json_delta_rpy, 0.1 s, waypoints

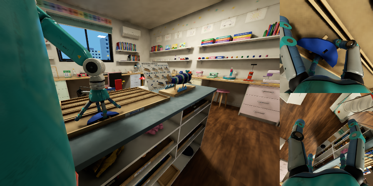R 371 -196 1179, 0 0 -100, 0 100 0, 126, tips 0 -73 123, 72 0 123, 0 72 123, -72 0 123. L 235 490 862, 0 0 -100, -1 100 0, 52, tips 0 33 123, 96 0 108, 0 -33 123, -93 0 111. Base. Head 52 17. Camera 134 73 1088, 59 75 -30, 78 -62 0

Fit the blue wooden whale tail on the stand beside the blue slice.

{"right": {"position": {"x": 0.2, "y": 0.1, "z": -0.1}}, "left": {"position": {"x": -0.4, "y": 0.0, "z": 1.0}, "rotation": {"roll": -0.2, "pitch": -0.5, "yaw": 0.0}, "grip": 0.34, "thumb": {"thumb_x": 0.0, "thumb_y": -3.8, "thumb_z": 0.1}, "index": {"index_x": 0.2, "index_y": 0.0, "index_z": -0.3}, "middle": {"middle_x": 0.0, "middle_y": 4.9, "middle_z": 0.2}, "ring": {"ring_x": -3.1, "ring_y": 0.0, "ring_z": -2.9}}, "base": {"forward": 0.2, "left": 0.0, "turn_left": 0.0}, "head": {"pan": -0.3, "tilt": 0.0}}
